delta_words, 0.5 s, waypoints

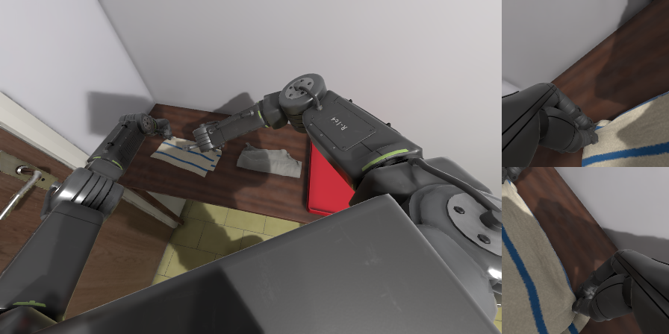R -148 607 439, 0 100 -1, -8 1 100, 0, tips 12 32 105, 17 42 105, 4 44 106, -11 39 102, -23 40 92. L -340 607 497, 1 100 -1, -1 -1 -100, 0, tips 13 -34 105, 18 -41 105, 4 -37 104, -11 -38 102, -24 -40 92. Base. Camera 631, 0 87 50, 100 0 0

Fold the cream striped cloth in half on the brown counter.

R down 2 away 2 tipaway 0t504528487i499485493m500491495r500500500l500500500 L down 2 away 2 tipaway 0 open 1t504475488i498514493m500503498r500499500l500499500 B500500500
